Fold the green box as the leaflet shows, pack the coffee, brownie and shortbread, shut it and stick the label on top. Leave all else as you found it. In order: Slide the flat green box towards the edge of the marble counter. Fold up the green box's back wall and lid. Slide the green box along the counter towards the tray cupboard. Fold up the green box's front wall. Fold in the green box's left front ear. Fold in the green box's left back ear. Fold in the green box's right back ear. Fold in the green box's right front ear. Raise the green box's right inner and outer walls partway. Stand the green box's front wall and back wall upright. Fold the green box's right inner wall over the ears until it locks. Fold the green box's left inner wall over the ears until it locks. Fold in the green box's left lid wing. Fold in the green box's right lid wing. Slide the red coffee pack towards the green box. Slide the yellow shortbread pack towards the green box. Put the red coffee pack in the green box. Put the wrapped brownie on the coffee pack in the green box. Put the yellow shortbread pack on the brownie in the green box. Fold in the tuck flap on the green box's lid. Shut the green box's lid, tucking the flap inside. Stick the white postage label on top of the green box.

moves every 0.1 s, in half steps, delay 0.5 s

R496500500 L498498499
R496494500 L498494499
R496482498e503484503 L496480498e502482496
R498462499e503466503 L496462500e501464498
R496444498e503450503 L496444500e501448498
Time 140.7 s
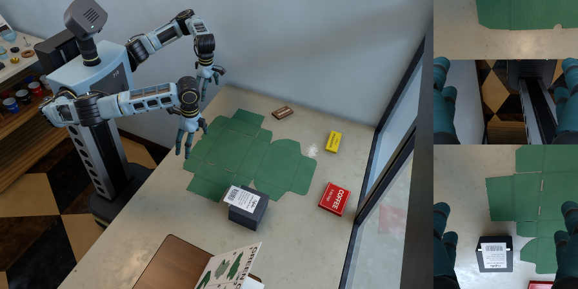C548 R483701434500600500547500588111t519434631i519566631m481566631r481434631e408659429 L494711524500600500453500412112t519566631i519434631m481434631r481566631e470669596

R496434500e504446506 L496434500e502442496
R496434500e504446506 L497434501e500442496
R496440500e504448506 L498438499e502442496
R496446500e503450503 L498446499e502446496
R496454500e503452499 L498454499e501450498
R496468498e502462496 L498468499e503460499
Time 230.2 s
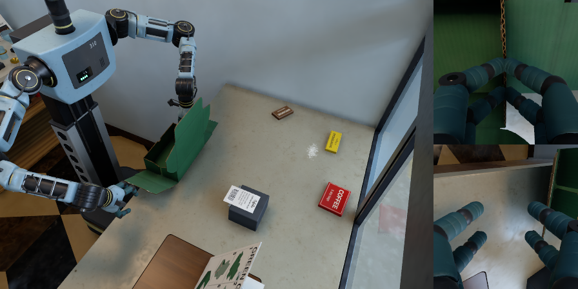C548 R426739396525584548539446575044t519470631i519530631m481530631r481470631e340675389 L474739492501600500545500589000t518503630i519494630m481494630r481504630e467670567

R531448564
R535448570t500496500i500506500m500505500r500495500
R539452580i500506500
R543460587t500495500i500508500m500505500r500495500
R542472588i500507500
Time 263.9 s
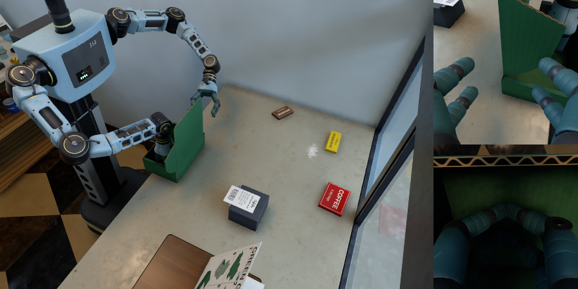C548 R453754456501600500545500589000t518496630i519506630m481505630r481495630e390688413 L492719495486550414401501517065t519541631i519460631m481460631r481540631e454669599

hold
hold
L502502496
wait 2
L485500513507518488500t500495500i500505500m500505500r500495500
L469498530516536474500
L457496544522550464500t500495500i500505500m500505500r500495500
L452498549526556461500t500495500i500505500m500505500r500495500
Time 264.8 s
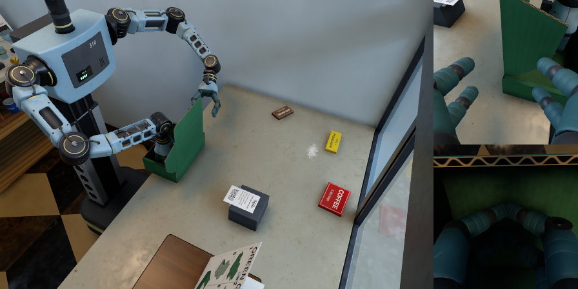C548 R453754456501600500545500589000t518496630i519506630m481505630r481495630e390688413 L492719495486550414401501517064t519540631i519460631m481460631r481540631e455669599

L454498545526556461500t500495500i500505500m500505500r500495500
L455500537526556461500t500495500i500505500m500505500r500495500
L456502525522556460500t500495500i500505500m500505500r500495500
L458504512519558456500t500495500i500505500m500505500r500495500
L459508499516558454500t500495500i500505500m500505500r500495500
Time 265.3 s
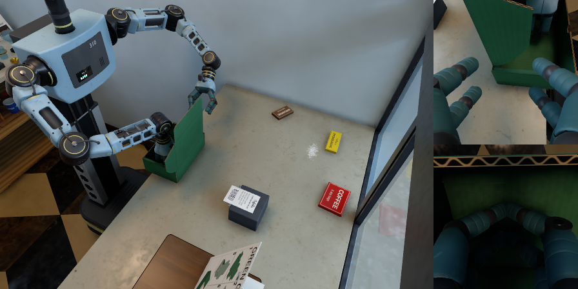C548 R453754456501600500545500589000t518496630i519506630m481505630r481495630e390688413 L487719501478559423408513536054t519535631i519465631m481465631r481535631e454667601

L461510489515556456500t500495500i500504500m500505500r500495500e514494484
L460512482515556456500t500495500i500504500m500505500r500494500e519494478
R497520497 L460512478515556456500t500495500i500504500m500505500r500494500e521498472
R497498497 L460514472515556456500t500495500i500504500m500505500r500494500e526502461
R500470496500498500500 L462514462518556460500t500495500i500504500m500505500r500494500e533504449
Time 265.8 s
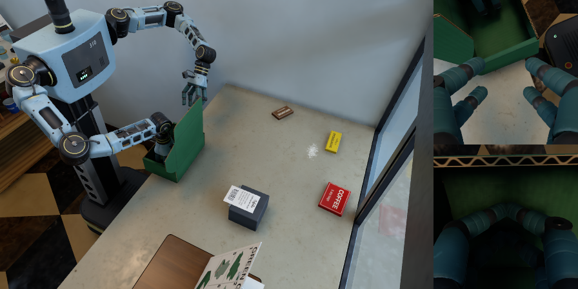C548 R453754456501600500545500589000t518496630i519506630m481505630r481495630e390688413 L477719508472578444436528572039t519527631i519472631m481471631r481528631e453663602

R502442496 L463514444521556463500t500495500i500504500m500505500r500494500
R502420496500498500500t500511495m500481490r500519490 L459514429525558467500t500495500i500504500m500505500r500494500
R495416498t500501499i500493496m500493496r500507496 L456514422529558469500t500495500i500504500m500505500r500494500
R490420498t500480502i500516501m500516501r500483501 L462516418531556470500t500495500i500504500m500505500r500494500
R491424496t500471502i500532501m500532501r500467501 L483520414527550473500t500495500i500504500m500505500r500494500
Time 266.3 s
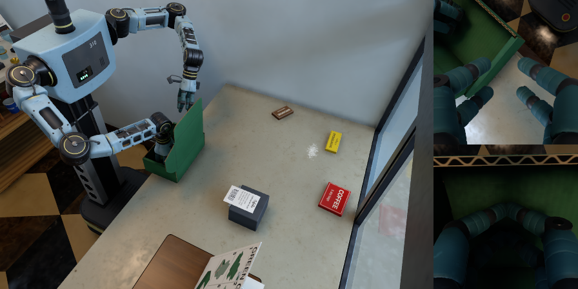C548 R453754455500600500545500589000t518496630i519506630m481505631r481495631e390688413 L469723504481591464481533593025t519519631i519478631m481479631r481520631e457663598

R487426490t500469500i500532501m500532500r500467500 L506530413524540480500t500495500i500504500m500505500r500494499
R478422462m500522499r500478499 L517558431517528486500t500495500i500504500m500505500r500494499
R464422432502502501500 L520588454510516491500t500495500i500504500m500505500r500496500e493528421
R462440422515518500500 L512612477504508495500i500504500m500505500r500497500
R465462426529536498500 L505618493i500504500m500505500
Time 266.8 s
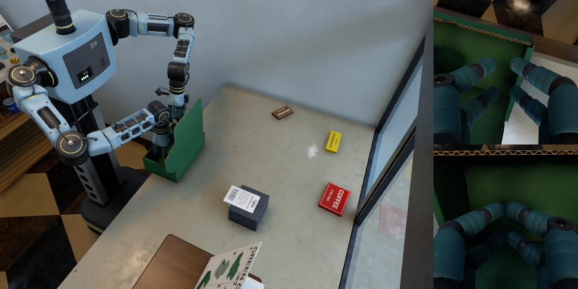C548 R453738455500600500544500590011t518485632i519512631m481512631r481488631e391683410 L462726490493599488527513595012t519511631i519483631m481486631r481511631e467665575

R467482426539550495500e406498446 L500600500i500504500
R467488420544556495500 L499576502i500504500
R466490413544558495500 L500558504i500505500
R464490412545558496500 L498548504i500505500
R470492415545556496500 L498534504t500496498i500504498m500507497r500494497
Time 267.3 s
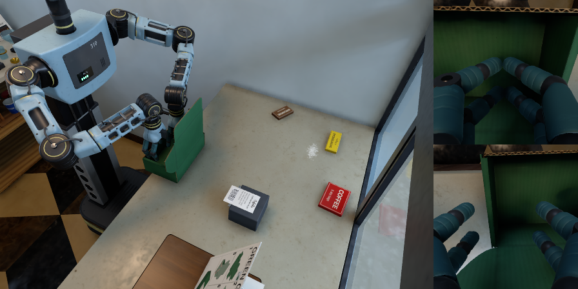C548 R448724444501600504549496587063t518460631i519539631m481540631r481460631e385678402 L465742478500600500544500590000t519504631i519489631m481492632r481506631e468669553

R481494419545556498500 Lt500494497i500507496m500510496r500490496
R499496423545556507500 L500532504502500501500t500489495i500514493m500516492r500483492
R512496429544554515500 L499532506t500487493i500519490m500520489r500479489
R526498437545552522500 Lt500488494i500518491
R534500443546550525500
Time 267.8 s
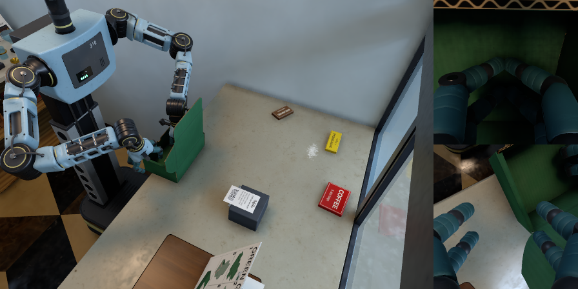C548 R441720428512594533578470555063t518460631i519540631m481540631r481460631e363677391 L465754478501600499544501590000t519505631i519492631m481494631r481507632e466675551

R539500447546550525500
R540498448546550525500
R539498452546550525500
R542500455546550525500
R554500462543544521500
